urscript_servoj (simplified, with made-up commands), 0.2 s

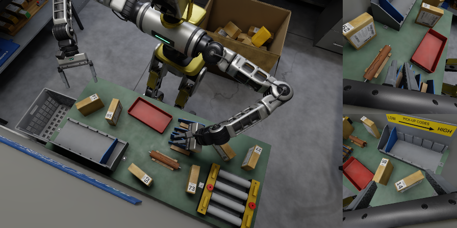R joints -35 110 36 122 -69 38 -12, 442 -210 222, 44 52 -73, 77 -64 0, 110. L joints 45 89 -50 115 -60 53 -52, 403 278 156, 30 -64 -71, -91 -42 0, 14. Torso joints 381. Base. Camera 627 360 987, -34 -19 -92, -56 83 4
right: servoj([-0.6094, 1.9226, 0.6211, 2.1332, -1.2002, 0.6616, -0.2020])
right: rq_move(0)
left: servoj([0.7844, 1.5474, -0.8763, 2.0082, -1.0420, 0.9264, -0.9011])
left: rq_move(223)
set_torso([0.381])
set_base([0.000, 0.000, 0.0000])

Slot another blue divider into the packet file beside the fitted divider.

right: servoj([-0.6073, 1.9221, 0.6202, 2.1348, -1.2025, 0.6621, -0.1996])
left: servoj([0.7514, 1.5823, -0.8964, 1.9741, -0.9045, 0.9811, -1.1367])
set_base([0.000, 0.000, -0.0003])
